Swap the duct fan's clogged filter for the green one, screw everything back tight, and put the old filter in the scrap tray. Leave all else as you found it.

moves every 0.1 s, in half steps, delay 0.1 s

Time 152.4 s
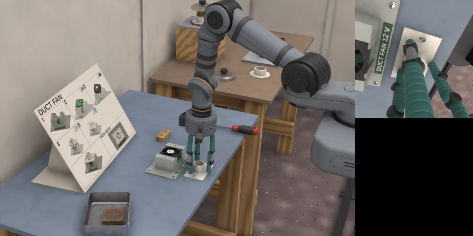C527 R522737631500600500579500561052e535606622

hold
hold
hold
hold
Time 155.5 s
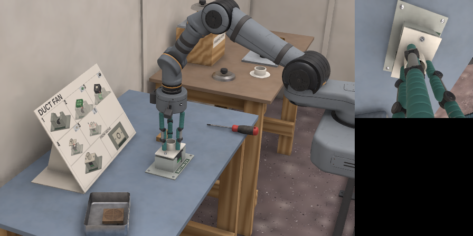C527 R498723641500600500580500560036e533605620

R500510500
R500506500
R500504500
hold
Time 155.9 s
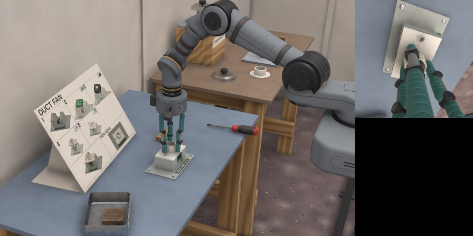C527 R498725641500600500580500560036e532607621

hold
R500500500
R500496500
R500492500
R500486500
R500484500
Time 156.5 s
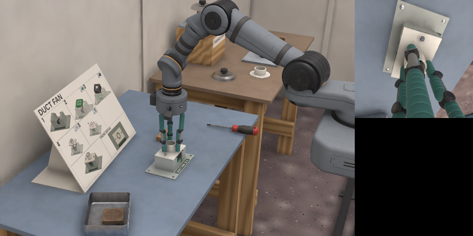C527 R498724641500600500580500560036e532606621

R500480500
R500478500
R500476500
hold
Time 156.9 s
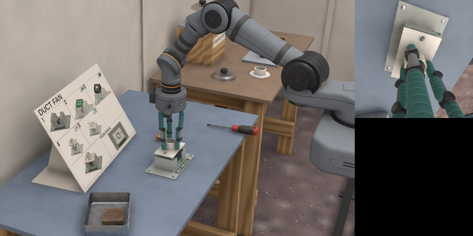C527 R498721641500600500580500560036e533604620

hold
hold
hold
hold
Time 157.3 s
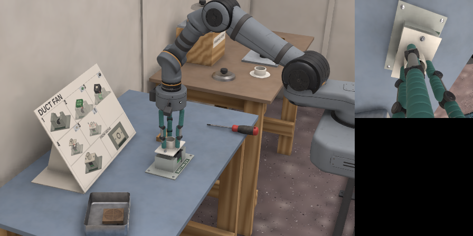C527 R498721641500600500580500560036e533604620

hold
hold
R500502500
R503504501
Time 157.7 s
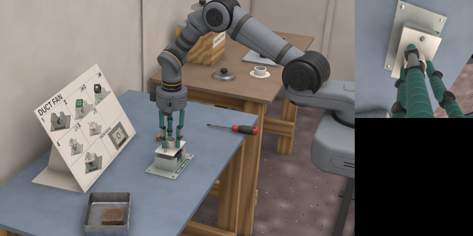C527 R498721641500600500580500560036e533604620

R501508502498500501500
R501510502
R501512502
R500510500
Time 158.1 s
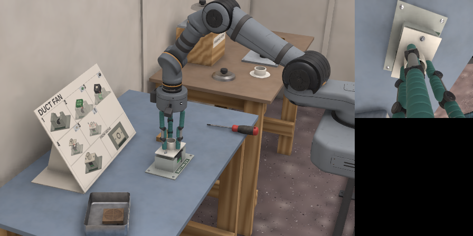C527 R498722641500600499580501560036e533605621

R500510500
R500510500
R500506500
hold
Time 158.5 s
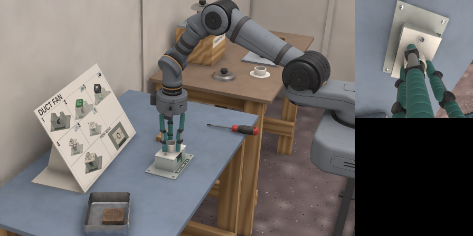C527 R498725641500600499580501560036e532607621

R498502501500500500500
hold
R500502500
hold
R500504500500500500517
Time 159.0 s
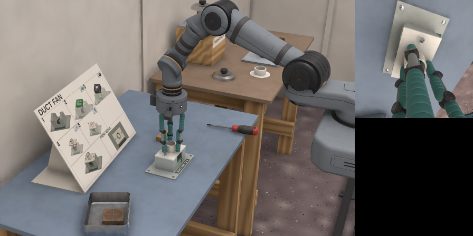C527 R498725641500600500580500560036e532607621

hold
hold
R500500500
hold
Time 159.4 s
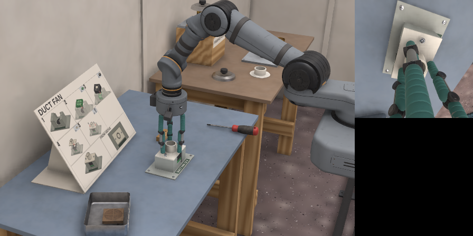C527 R498725641500600500580500560052e532607621

hold
hold
hold
R500494500
R500486500
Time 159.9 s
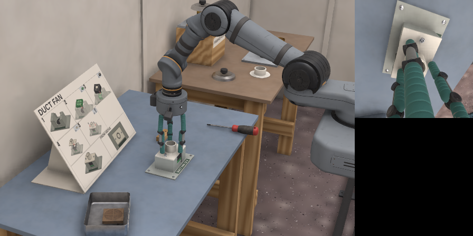C527 R498725641500600500580500560053e532607621

R500474500
R500464500
R503454501500502500500
R506450503500504500500
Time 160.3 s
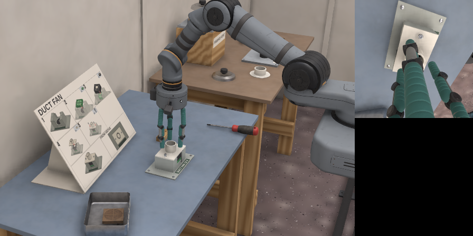C527 R498719641500600500580500560053e534603620

R519452512502510503500
R534460522502518508500
R553470536504524519500
R563478544506526526500
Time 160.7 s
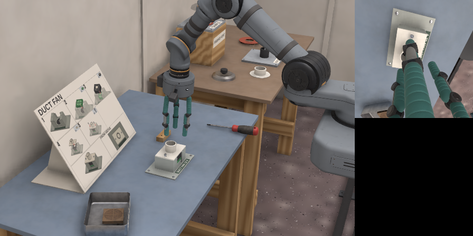C527 R503709644494600502585504552053e540594620

R558486540505520525500
R542494529504514519500
R532500523503512517500e535490512
R532500523502510515500
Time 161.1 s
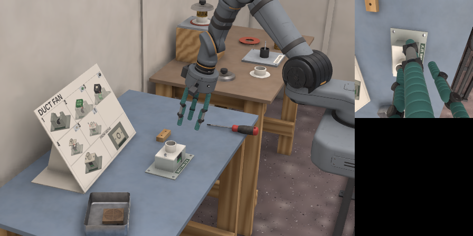C527 R514706652478597507590518540053e552585625

R535498521504510514500
R540498525504512519500
R544500528503512521500e551516496
R546500531503512521500e554516505
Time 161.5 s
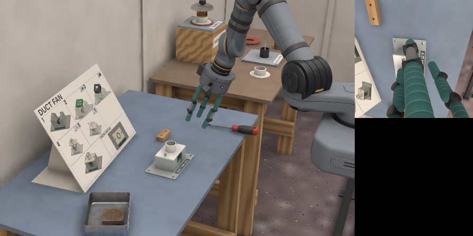C527 R522706658465593511590530532053e560586624

R549500536504512523500e559516514
R563502544504516530500
R579504556502520538500
R589504561502520543500
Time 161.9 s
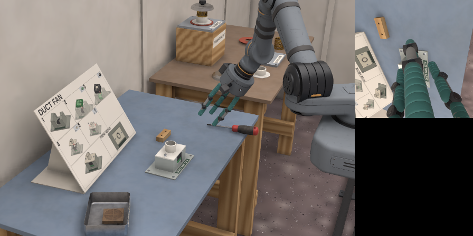C527 R533706666449584518585547523053e574590627

R593506564501520546500
R591512560498518548500
R589516561496516549500
R588522560494516550500
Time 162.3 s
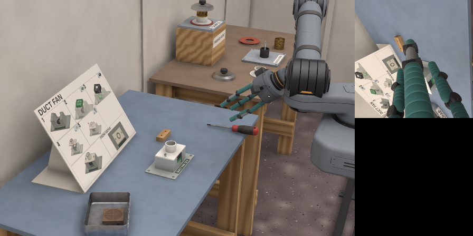C527 R552708680427563526567574511053e599603641

R586526556494514550500
R578532550493512548500
R569538543491510544500
R554542533492508537500
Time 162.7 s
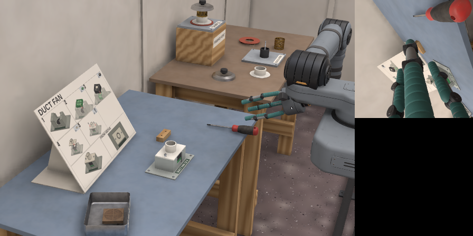C527 R570714692412535531537593501053e625628654

R539542523492506526500
R522540515493506516500
R512536509495504507500
R505526504
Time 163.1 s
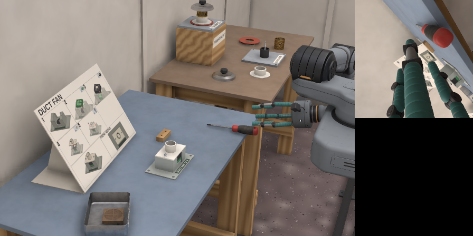C527 R577723697408520532519598494053e636650658

R502514503499502498500
R501506502
hold
R500502500
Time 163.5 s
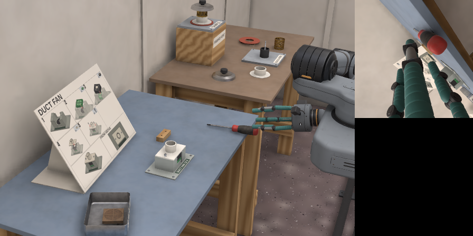C527 R578726697408521533520598493053e637654659

hold
hold
R497506499499500503500
R495514499501502506500
R493528500503502510500
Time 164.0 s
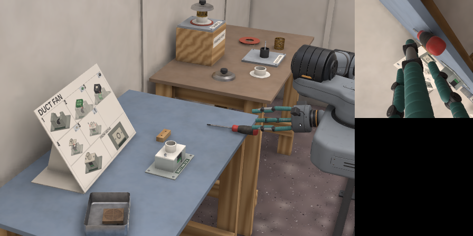C527 R577727697408520533518598493053e637655658

R490538499505502513500
R486542499505502513500
R487538501504502511500
R488528500502502508500
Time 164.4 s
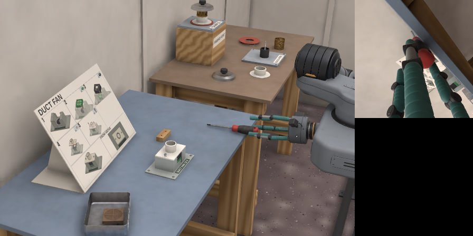C527 R575735697406510534509600497053e635669657

R492518502501502502460
R497510502500502500460
R498506501500502500460
R500502500500502500460
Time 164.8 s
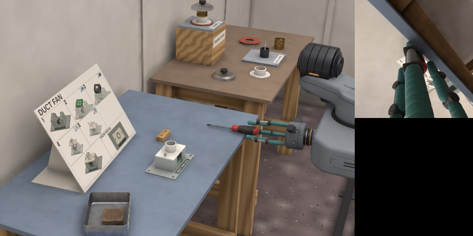C527 R573738697406507535506600497044e634677656

R500500500499500498460
hold
hold
R500500500
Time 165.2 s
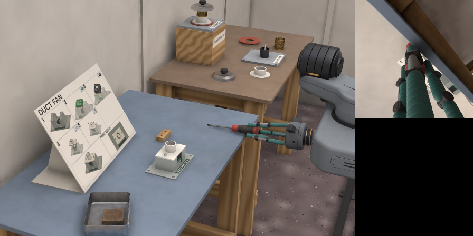C527 R573738697407507535506600497031e633677656

hold
R500498500
hold
hold
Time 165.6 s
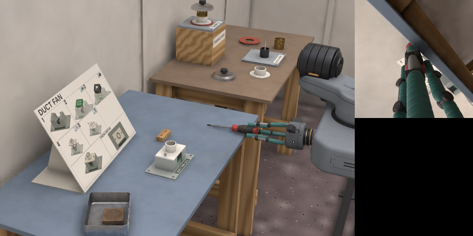C527 R573738697407507535507600497031e633677656

hold
R500496500
R500490500
R500478500503500498500
R499466498508500493500
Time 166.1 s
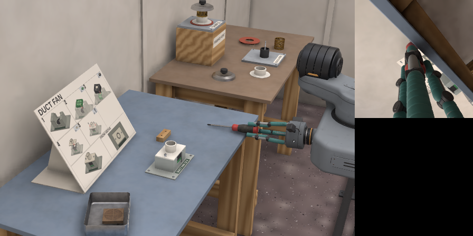C527 R573737698407508535507600497031e634675656

R495452496514498485500
R490442492523494475500
R482434485534488464500
R475430477544484453500
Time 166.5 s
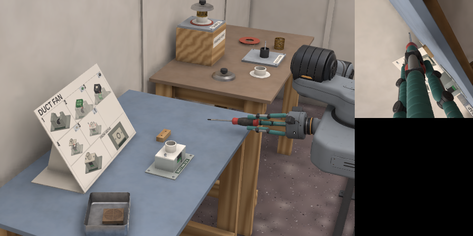C527 R573728697408515536519598507031e633659657

R467428471549480448500
R459430466549474446500
R454432465548468444500
R449436465548466444500
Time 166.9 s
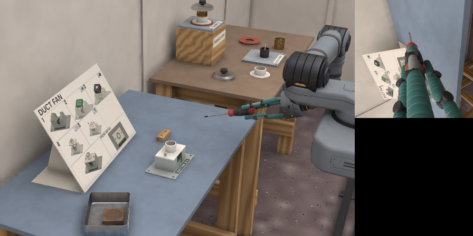C527 R566713691414538533550575543031e622629650

R444440463547462445500
R440444461543458447500
R438448462539454447500
R436450466537450448500
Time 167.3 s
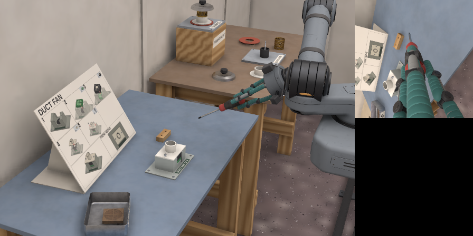C527 R555700682426561528555531578031e604603635

R431454466532446449500
R429458465531444450500
R427462466528442453500
R424466466524438454500
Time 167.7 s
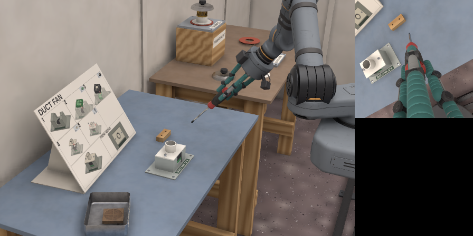C527 R541690674444580521524492597031e585586621

R425470467519436457500
R423474471515436459500
R423478471511432459500
R425482470507430461500
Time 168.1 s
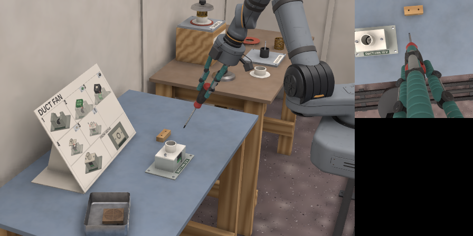C527 R523683665468594511465477591031e565579614

R426490472504430463500
R426494472501428467500
R431498469500424472500
R440500465498418480500
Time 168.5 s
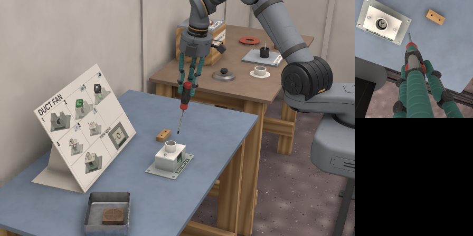C527 R509680660490599503424490564031e553584617

R456502465497420488500
R470504469499424494500
R483504480500444500500
R491502489499464503500
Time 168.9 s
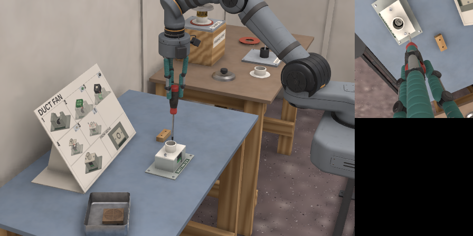C527 R499681653501600500400501510031e544590618

R497500495498482501500
hold
hold
hold
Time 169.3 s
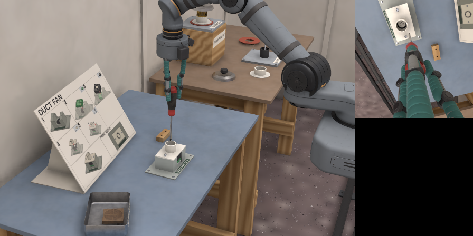C527 R498681651500600499400500493031e543590618

R501504502
R502508503
R503510505502502499500
R500510504
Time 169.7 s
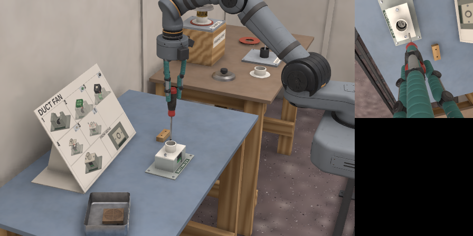C527 R498682651500600499400500493031e543590619

R499510503
R500508500
R500508500
R500500500
